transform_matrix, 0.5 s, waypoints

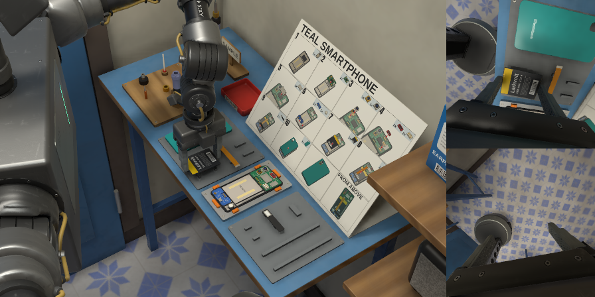R 372 -515 1058, 0 0 -100, 0 -100 0, 110. L 389 216 858, 0 0 -100, 95 32 0, 74. Base. Camera 260 -795 1939, 12 69 -72, 98 -19 -1
right matrix: 1.000 0.000 0.000 0.372 0.000 -1.000 0.000 -0.515 0.000 0.000 -1.000 1.058; gripper: 0.110
left matrix: -0.322 0.947 -0.001 0.389 0.947 0.322 -0.001 0.216 -0.001 -0.001 -1.000 0.858; gripper: 0.074
base: 0.000 0.000 0.000

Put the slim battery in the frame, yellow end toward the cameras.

right matrix: 1.000 0.000 0.000 0.372 0.000 -1.000 0.000 -0.516 0.000 0.000 -1.000 1.058
left matrix: 0.380 0.925 -0.003 0.407 0.925 -0.380 0.001 0.196 0.000 -0.003 -1.000 0.867; gripper: 0.071
